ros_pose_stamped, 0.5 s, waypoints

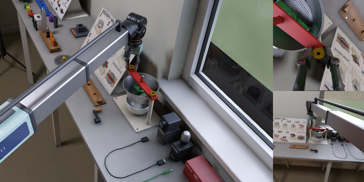R 523 -808 204, 0 0 -100, 68 73 0, 28. Camera -517 -208 1089, 64 -40 -65, -45 -89 9
pose: {position: {x: 0.5225, y: -0.8081, z: 0.2043}, orientation: {x: 0.366, y: 0.931, z: 0.000, w: 0.000}}
gripper: {position: 0.0284}

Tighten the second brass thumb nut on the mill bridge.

pose: {position: {x: 0.5224, y: -0.8081, z: 0.2040}, orientation: {x: 0.362, y: 0.932, z: 0.000, w: 0.000}}
gripper: {position: 0.0416}
